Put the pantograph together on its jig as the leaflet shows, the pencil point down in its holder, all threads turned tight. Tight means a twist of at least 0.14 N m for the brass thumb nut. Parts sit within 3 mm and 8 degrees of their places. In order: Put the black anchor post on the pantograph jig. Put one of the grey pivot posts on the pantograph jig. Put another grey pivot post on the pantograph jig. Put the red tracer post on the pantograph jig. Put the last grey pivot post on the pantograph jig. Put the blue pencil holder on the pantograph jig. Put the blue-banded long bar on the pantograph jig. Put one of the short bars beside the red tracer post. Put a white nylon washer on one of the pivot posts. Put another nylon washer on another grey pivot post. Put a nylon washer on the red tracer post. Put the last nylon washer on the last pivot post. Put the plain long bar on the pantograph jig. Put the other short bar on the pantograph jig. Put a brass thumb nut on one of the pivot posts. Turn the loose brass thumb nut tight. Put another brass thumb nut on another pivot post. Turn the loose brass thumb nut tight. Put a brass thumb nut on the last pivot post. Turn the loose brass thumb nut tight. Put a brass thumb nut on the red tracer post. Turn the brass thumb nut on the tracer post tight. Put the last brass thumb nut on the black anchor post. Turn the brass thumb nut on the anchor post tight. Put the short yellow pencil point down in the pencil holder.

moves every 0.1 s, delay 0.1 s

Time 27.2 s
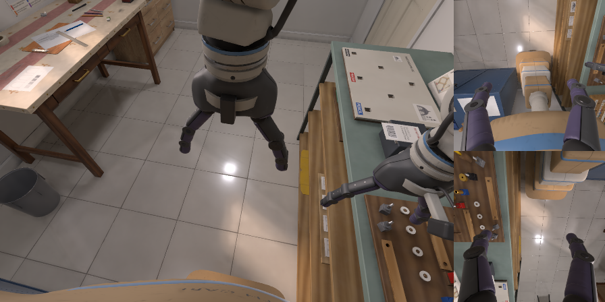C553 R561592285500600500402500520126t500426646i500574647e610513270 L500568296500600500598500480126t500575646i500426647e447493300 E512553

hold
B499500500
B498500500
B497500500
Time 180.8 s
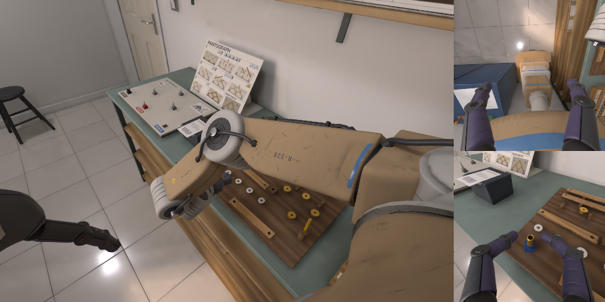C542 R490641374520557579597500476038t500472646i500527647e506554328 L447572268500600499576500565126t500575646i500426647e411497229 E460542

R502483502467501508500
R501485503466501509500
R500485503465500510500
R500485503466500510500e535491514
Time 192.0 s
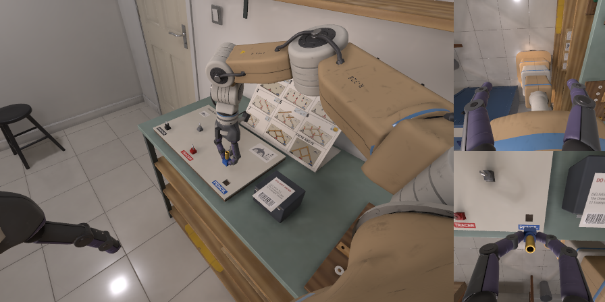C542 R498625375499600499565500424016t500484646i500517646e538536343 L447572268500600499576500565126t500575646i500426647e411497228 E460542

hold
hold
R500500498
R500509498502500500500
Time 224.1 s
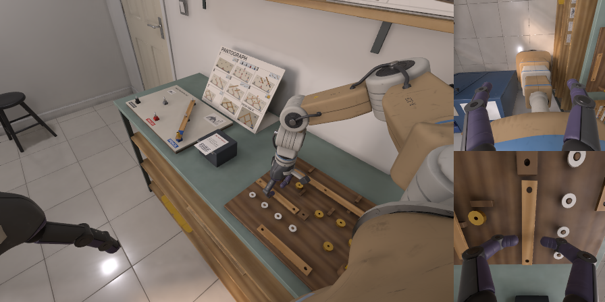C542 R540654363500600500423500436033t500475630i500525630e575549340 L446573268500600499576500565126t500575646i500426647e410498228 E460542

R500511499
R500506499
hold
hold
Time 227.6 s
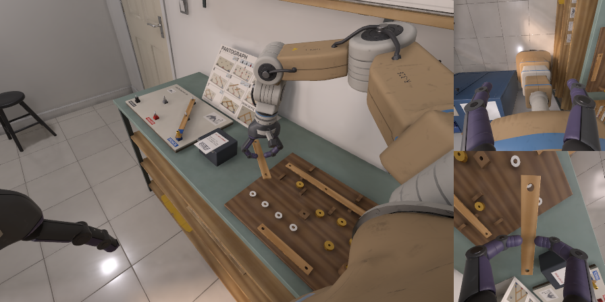C542 R521625377500600501400500498017t500481630i500515631e560535344 L446572268500600499576500565126t500575646i500426647e411497228 E460542

R490498505501511500500
R496498501
hold
hold
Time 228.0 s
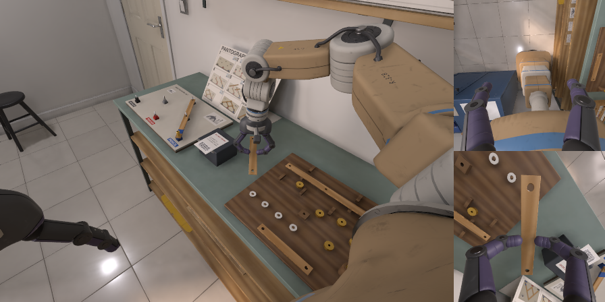C542 R518625379500600501400500508017t500481630i500515631e555536344 L446572268500600499576500565126t500575646i500426647e410497228 E460542

hold
B501500500
B504500500
B508500500
B511500500
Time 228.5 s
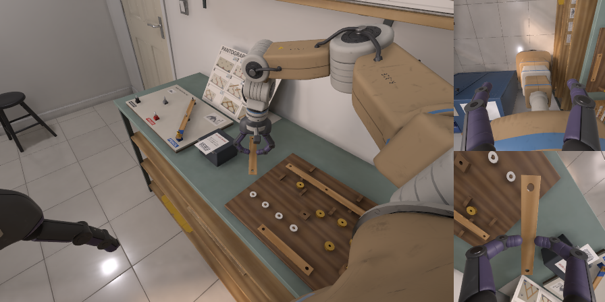C542 R518624380500600501400500508017t500481630i500515631e555536345 L446572268500600499576500565126t500575646i500426647e410497228 E460542

B514500500
B517500500
B521500500
B524500500
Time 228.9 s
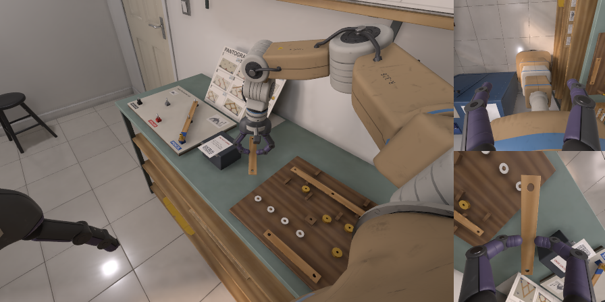C542 R518625380500600501400500508017t500481630i500515631e555536345 L446572268500600499576500565126t500575646i500426647e410497228 E460542

B527500500
B529500500
B532500500
B535500500
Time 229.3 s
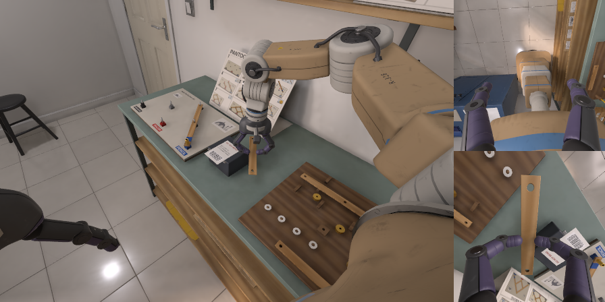C542 R518625380500600501400500508017t500481630i500515631e555536345 L446572268500600499576500565126t500575646i500426647e410497228 E460542

B537500500
B539500500
B541500500
B544500500
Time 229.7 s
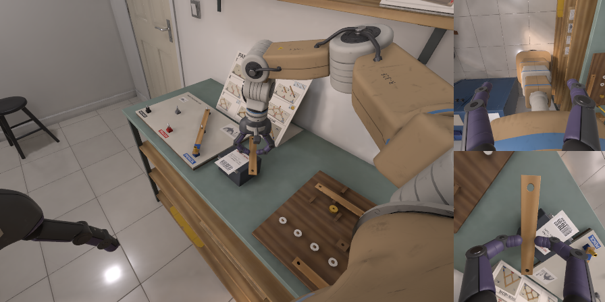C542 R518625380500600501400500508017t500481630i500515631e555536345 L446572268500600499576500565126t500575646i500426647e410497228 E460542

B544500500
B546500500
B546500500
B547500500
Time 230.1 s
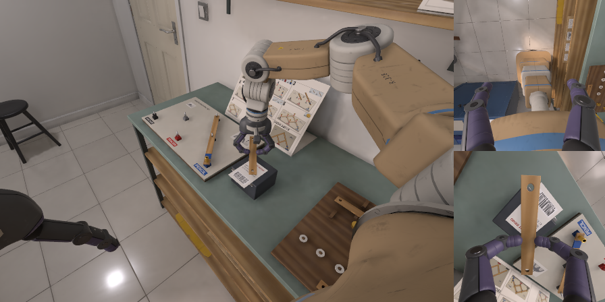C542 R518625379500600501400500508017t500481630i500515631e556536344 L446572268500600499576500565126t500575646i500426647e410497228 E460542

B549500500
B549500500
B548500500
B549500500
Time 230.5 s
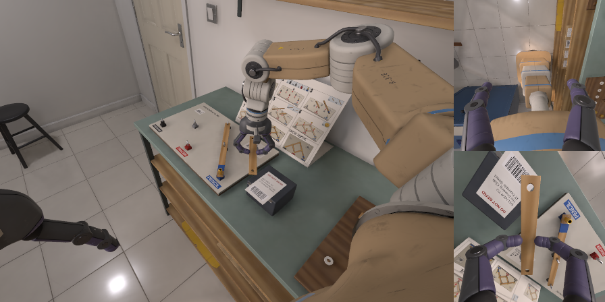C542 R518625379500600501400500508017t500481630i500515631e556536344 L446572268500600499576500565126t500575646i500426647e410497228 E460542

B548500500
B548500500
B548500500
B546500500
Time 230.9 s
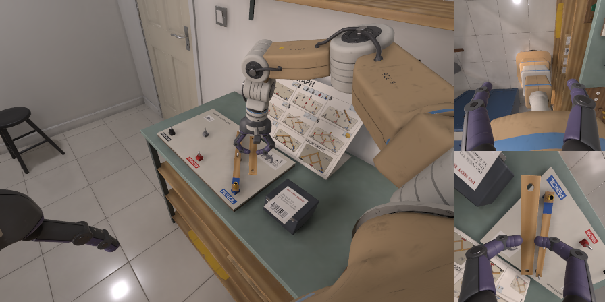C542 R518625379500600501400500508017t500481630i500515631e556536344 L446572268500600499576500565126t500575646i500426647e410497228 E460542

B545500500
B544500500
B542500500
B540500500
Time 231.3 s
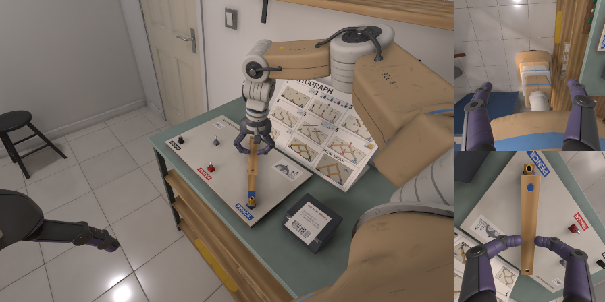C542 R519625379500600501400500508017t500481630i500515631e556536344 L446572268500600499576500565126t500575646i500426647e410497228 E460542

B538500500
B537500500
B534500500
B531500500
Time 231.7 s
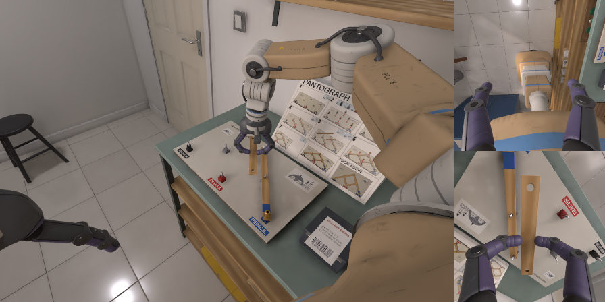C542 R519625379500600501400500508017t500481630i500515631e556536344 L446572268500600499576500565126t500575646i500426647e411497228 E460542

B528500500
B525500500
B522500500
B520500500
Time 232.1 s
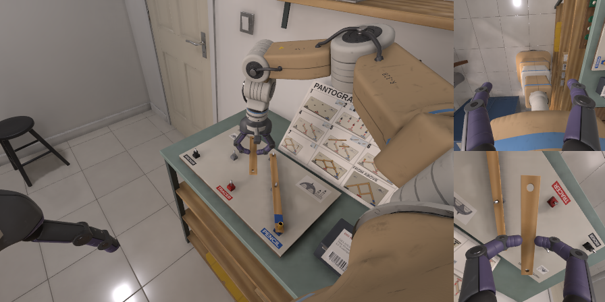C542 R519625379500600501400500508017t500481630i500515631e556536344 L446572268500600499576500565126t500575646i500426647e411497228 E460542

B517500500
B513500500
B510500500
B506500500
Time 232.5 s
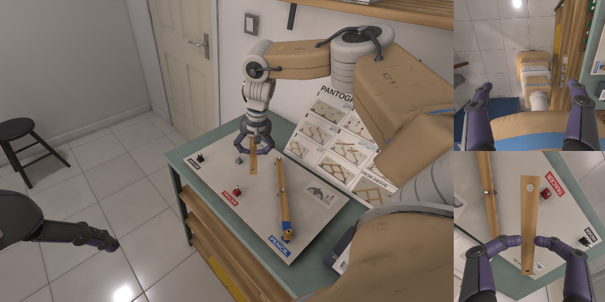C542 R519625379500600501400500508017t500481630i500515631e556536344 L446572268500600499576500565126t500575646i500426647e411497227 E460542

hold
hold
hold
hold
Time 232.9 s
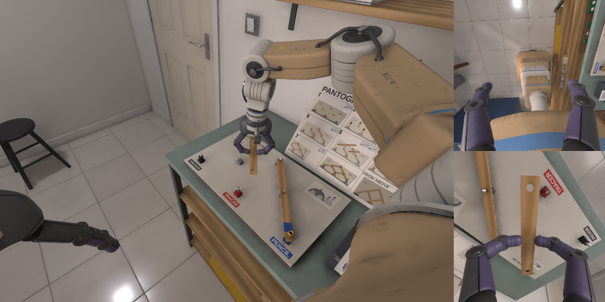C542 R519624379500600501400500508017t500481630i500515631e556536344 L446572268500600499576500565126t500575646i500426647e410497228 E460542

hold
R498506499
R497514500
R495523502
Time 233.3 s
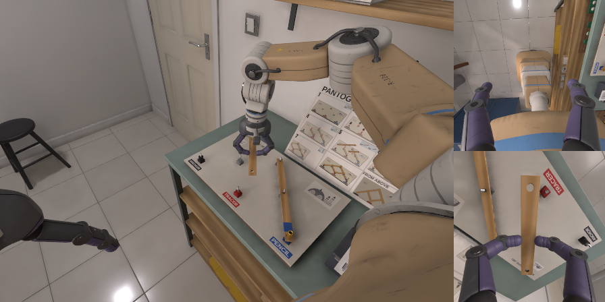C542 R518628380500600501400500508017t500481630i500515631e554538345 L446572268500600499576500565126t500575646i500426647e410497228 E460542

R493528502499500500500
R494526502
R496517501
R498508499t500504498i500492495
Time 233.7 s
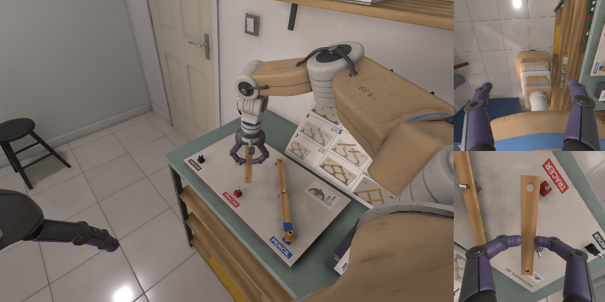C542 R516639381501600500400501508017t500481630i500515631e548544344 L446572268500600499576500565126t500575646i500426647e411497228 E460542

hold
hold
hold
hold
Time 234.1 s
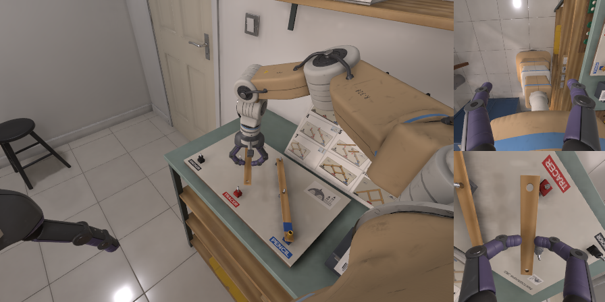C542 R515639381500600500400500508017t500480631i500515630e547545345 L446572268500600499576500565126t500575646i500426647e410497228 E460542

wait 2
R499498498i500493497
hold
R500498498
hold
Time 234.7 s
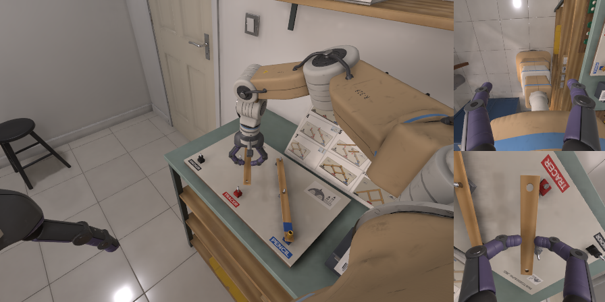C542 R515639381500600500400500508017t500480631i500515630e547545345 L446572268500600499576500565126t500575646i500426647e410497228 E460542

hold
R492498497
R484499496
R482502496
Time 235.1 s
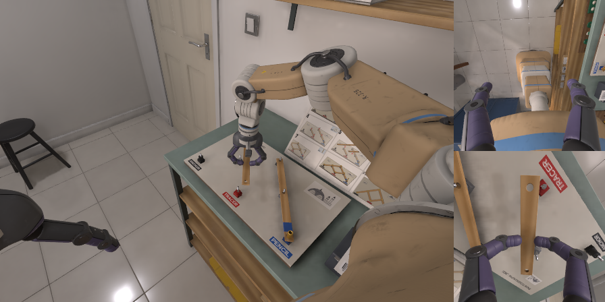C542 R512639381500600500400500508017t500480631i500515630e544545344 L446572268500600499576500565126t500575646i500426647e410497228 E460542

R486504496
R493507497
R498509498
R501509498
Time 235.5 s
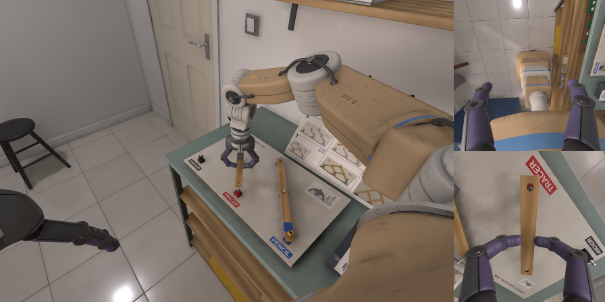C542 R508643380500600500400500508017t500480631i500515630e540548344 L446572268500600499576500565126t500575646i500426647e411497228 E460542

R501508498
R500505498
hold
hold
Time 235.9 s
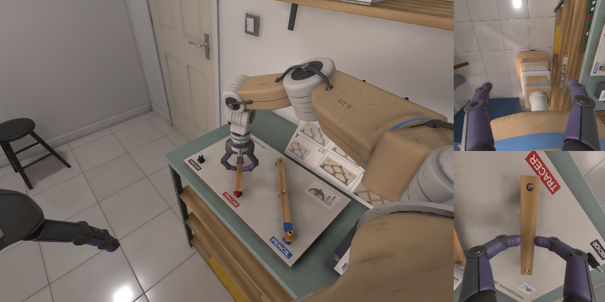C542 R508646381500600500400500508017t500480631i500515630e539550343 L446572268500600499576500565126t500575646i500426647e411497228 E460542

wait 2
R501499497
R501501497
R500502498
R500501498
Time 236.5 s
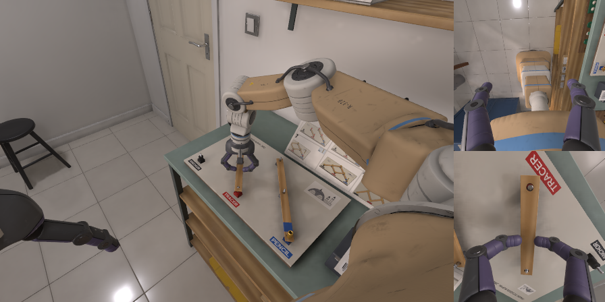C542 R508647380500600500400500508017t500480631i500515630e539550343 L446572268500600499576500565126t500575646i500426647e411497228 E460542

hold
hold
hold
R500502498
R500505498
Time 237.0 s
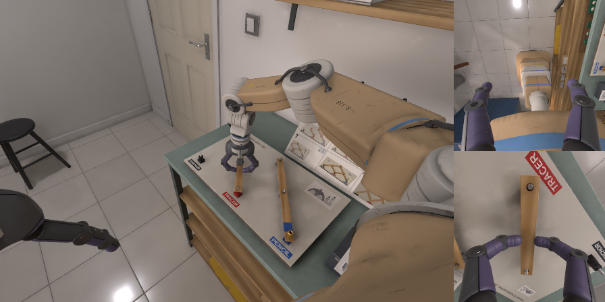C542 R508647380500600500400500508017t500480631i500515630e539551343 L446572268500600499576500565126t500575646i500426647e411497228 E460542

hold
Rt500505497i500494498
hold
hold
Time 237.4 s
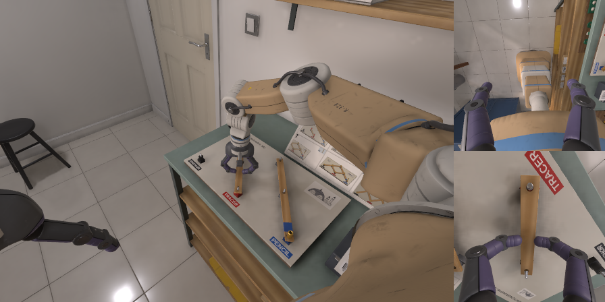C542 R508649380500600500400500508017t500481630i500515631e538552343 L446572268500600499576500565126t500575646i500426647e411497228 E460542

R501499498
R501501498t500504498i500495497
Rt500501499i500498499
R500499497t500499500i500501500
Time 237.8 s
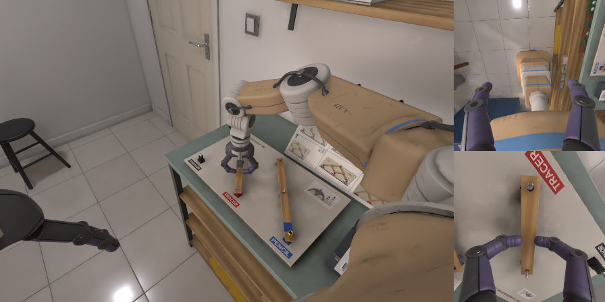C542 R508650381500600500400500508017t500481630i500515631e538552343 L446572268500600499576500565126t500575646i500426647e411497228 E460542

Rt500496500i500503500
Rt500494501i500506500
Rt500494500i500509500
Rt500497500
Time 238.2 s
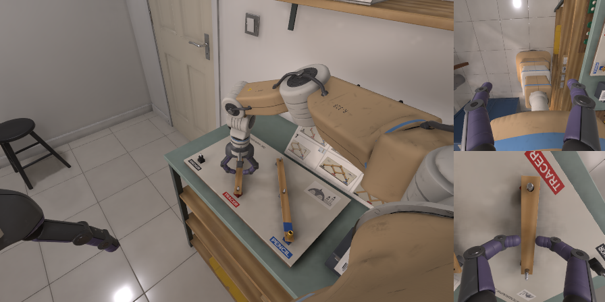C542 R508650380500600500400500508026t500476631i500519631e538552343 L446572268500600499576500565126t500575646i500426647e411497228 E460542

hold
hold
hold
R500496498
R501489498
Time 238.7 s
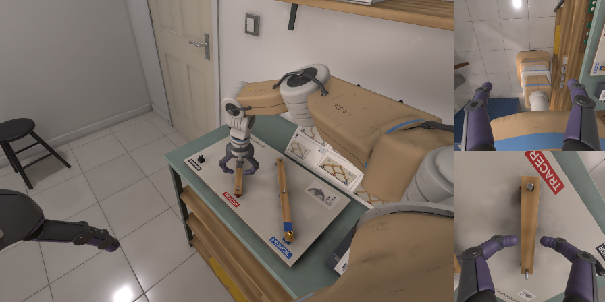C542 R508650380500600500400500508034t500474630i500525631e538552343 L446572268500600499576500565126t500575646i500426647e411497228 E460542

R501478497
R501464498
R502455496
R508452485e523469504
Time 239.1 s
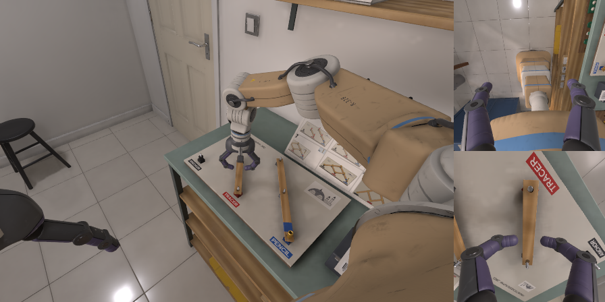C542 R508639380500600501400500508034t500474630i500525631e543544344 L446572268500600499576500565126t500575646i500426647e411497228 E460542

R517455473t500501500i500499500e537469501
R527470460e548476498
R534488451499501500500e551488494
R535497448e547496491
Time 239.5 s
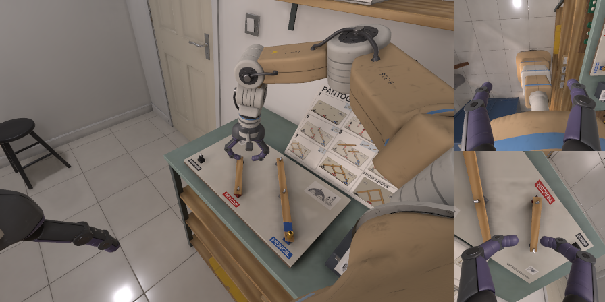C542 R516625369500600501400500508032t500475630i500524631e563534344 L446572268500600499576500565126t500575646i500426647e410497228 E460542

R533499450
R525499460
R517499473
R509499485
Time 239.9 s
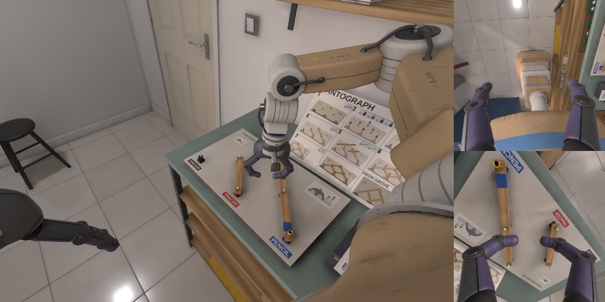C542 R528624351499600501400499509032t500475630i500524631e577535340 L446572268500600499576500565126t500575646i500426647e410497228 E460542

R503499494
hold
hold
hold
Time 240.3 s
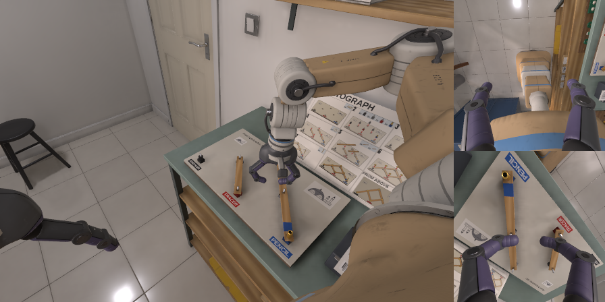C542 R530625349500600500400500509032t500475630i500524631e578535339 L446572268500600499576500565126t500575646i500426647e410497228 E460542

B496500500
B489500500
B480500500
B472500500
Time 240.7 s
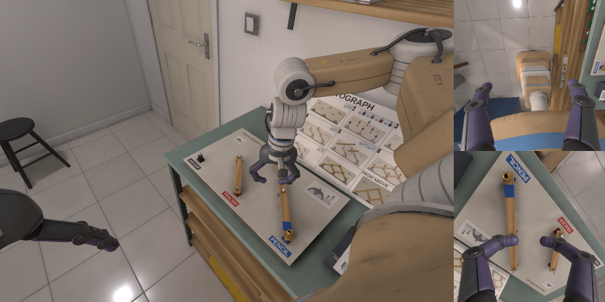C542 R530625349500600500400500509032t500475630i500524631e580535337 L446572268501600499576500565126t500575646i500426647e412497226 E460542

B464500500
B457500500
B451500501
B444500501
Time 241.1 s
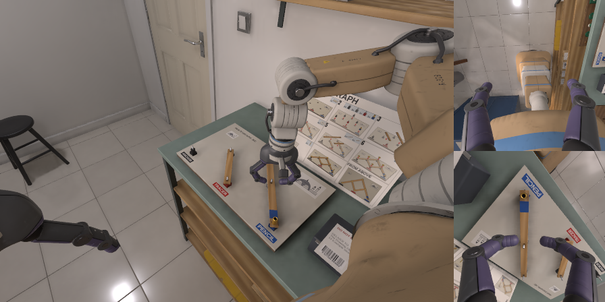C542 R530625349500600500400500509032t500475630i500524631e581535337 L446572268500600499576500565126t500575646i500426647e413497225 E460542

B439500500
B434500500
B430500500
B427500500
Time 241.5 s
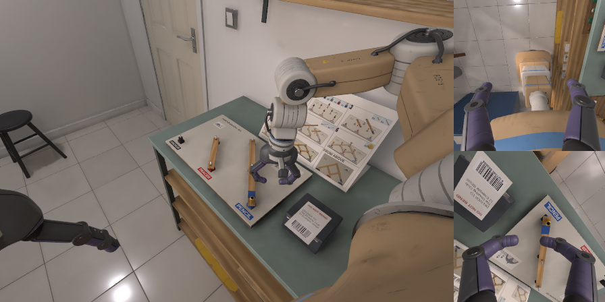C542 R530625349500600500400500509032t500475630i500524631e581535336 L446572268500600499576500565126t500575646i500426647e413497225 E460542

B426500500
B427500500
B425500501
B428500501
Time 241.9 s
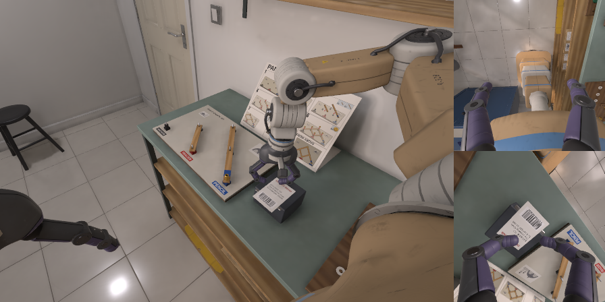C542 R530624349500600500400500509032t500475630i500524631e580535337 L446572268500600499576500565126t500575646i500426647e413497225 E460542

B429500500
B433500500
B438500500
B443500500
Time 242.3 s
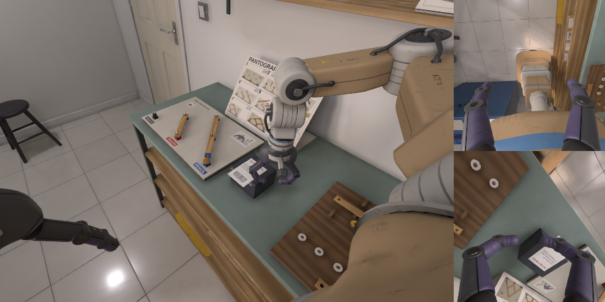C542 R530624350500600500400500509032t500475630i500524631e579535338 L446572268500600499576500565126t500575646i500426647e412497226 E460542

B449500500
B456500500
B463500500
B471500500
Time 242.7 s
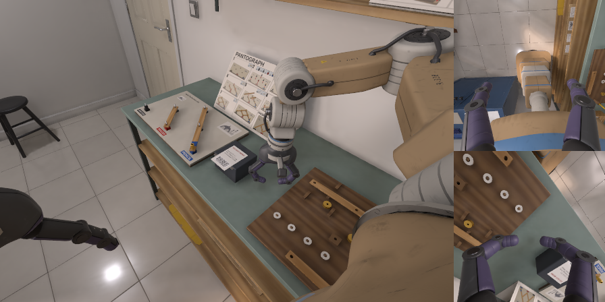C542 R530625350500600500400500509032t500475630i500524631e578535339 L446572268500600499576500565126t500575646i500426647e411497227 E460542

B480500500
B487500500
hold
hold
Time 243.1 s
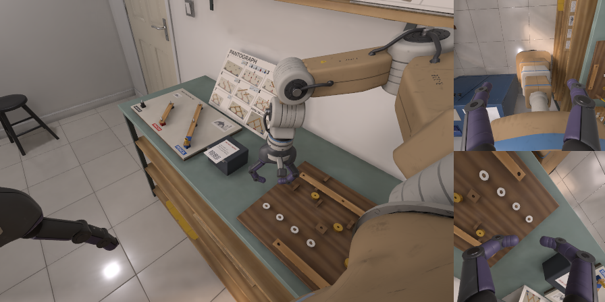C542 R529625350500600500400500509032t500475630i500524631e577535340 L446572269500600499576500565126t500575646i500426647e410497229 E460542

hold
hold
hold
R500510498
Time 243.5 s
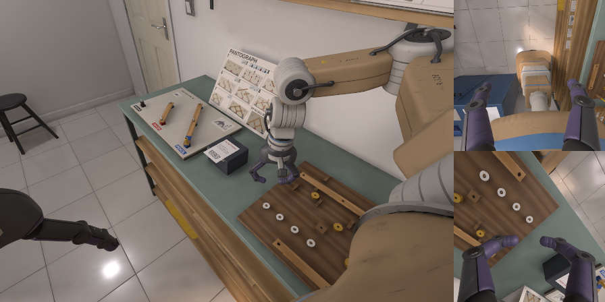C542 R530625349500600500400500509032t500475630i500524631e578535339 L446572268500600499576500565126t500575646i500426647e410497228 E460542

R500524500
R500540501
R499548501
R499542500
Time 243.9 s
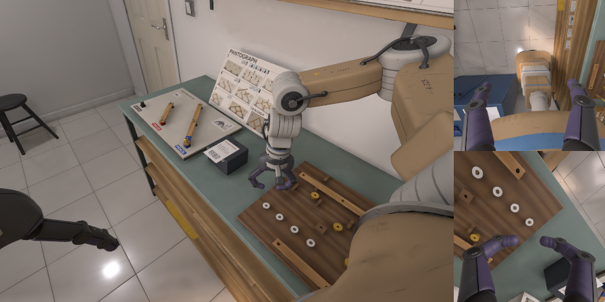C542 R530637350500600500400500509032t500475630i500524631e574542341 L446572268500600499576500565126t500575646i500426647e410497228 E460542

R500529499
R500514499
R500504499501500501500
hold
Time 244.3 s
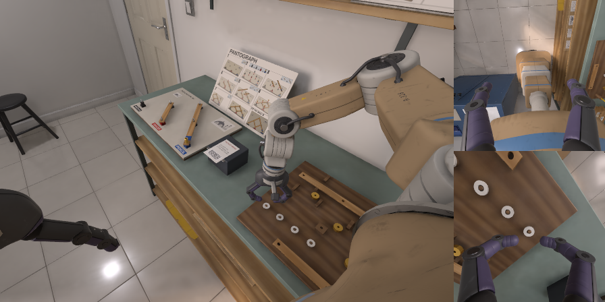C542 R529648350500600500400500509032t500475630i500524631e572546342 L446572268500600499576500565126t500575646i500426647e410497228 E460542

hold
R500506498
R500513498
R500514499
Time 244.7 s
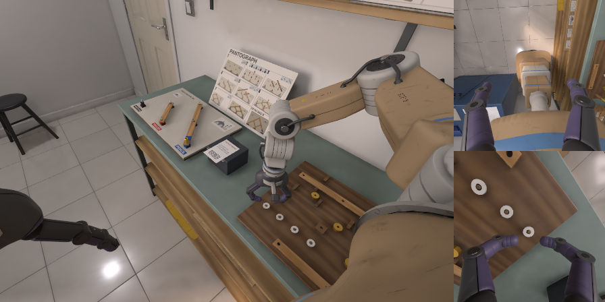C542 R529651350500600500400500509032t500475630i500524631e571547342 L446572268500600499576500565126t500575646i500426647e410497228 E460542

R500511499e492503502
R500505499e493500502
Re496500501
R500498498
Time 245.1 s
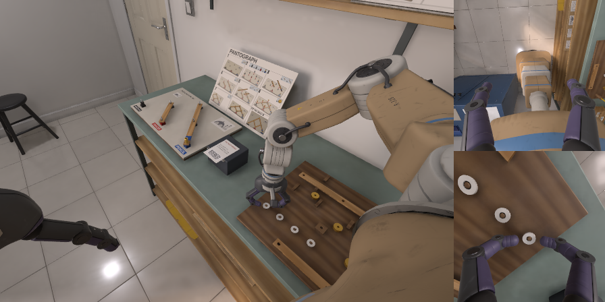C542 R530655350500600500400500509032t500475630i500524631e569548342 L446572268500600499576500565126t500575646i500426647e410497228 E460542

Rt500505500i500494500
hold
Ri500494500
Rt500503500i500494500
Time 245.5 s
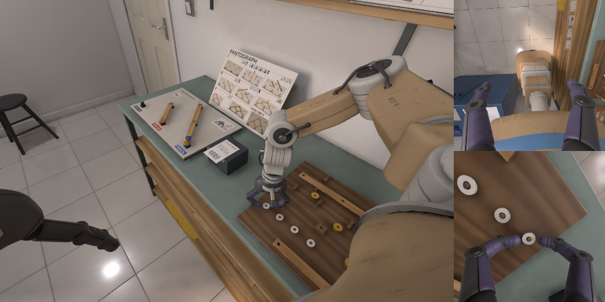C542 R530655350500600500400500509023t500479630i500519631e569548342 L446572268500600499576500565126t500575646i500426647e410497228 E460542

Ri500494500
Rt500503500i500494500
Rt500504499i500494499
Ri500499499
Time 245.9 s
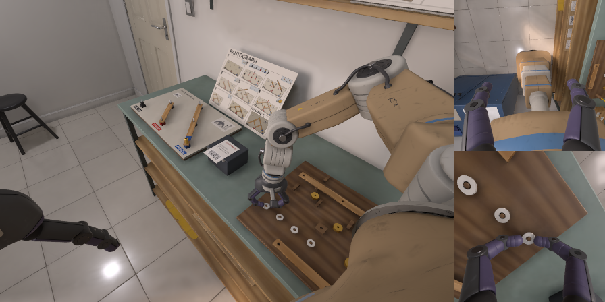C542 R529655350499600500400499509014t500482630i500514632e569548342 L446572268500600499576500565126t500575646i500426647e410497228 E460542

Rt500500499i500497498
Rt500502498i500494496
Ri500493496
Rt500503499i500493497
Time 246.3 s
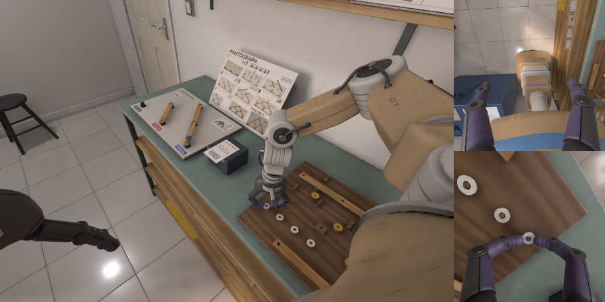C542 R529655350499600500400499509014t500483630i500514631e569548342 L446572268500600499576500565126t500575646i500426647e410497228 E460542

hold
hold
R500490499t500503498
R500480499
